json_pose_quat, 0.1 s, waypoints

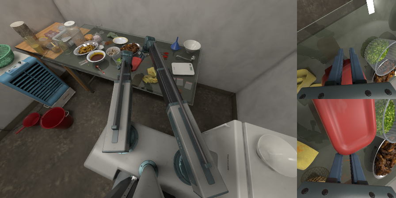R 758 380 99, 8 42 -91, 39 82 41, 15. L 580 445 98, 23 34 -91, 32 86 40, 15. Camera 24 25 760, 46 17 -87, 35 -94 0
{"right": {"position": [0.758, 0.380, 0.099], "rotation": [0.004, -0.204, -0.955, -0.217], "gripper": 0.015}, "left": {"position": [0.580, 0.445, 0.098], "rotation": [0.082, 0.181, 0.961, 0.194], "gripper": 0.015}}

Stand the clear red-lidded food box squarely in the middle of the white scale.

{"right": {"position": [0.755, 0.364, 0.099], "rotation": [0.012, -0.181, -0.959, -0.219], "gripper": 0.014}, "left": {"position": [0.599, 0.429, 0.099], "rotation": [0.098, 0.202, 0.955, 0.193], "gripper": 0.014}}
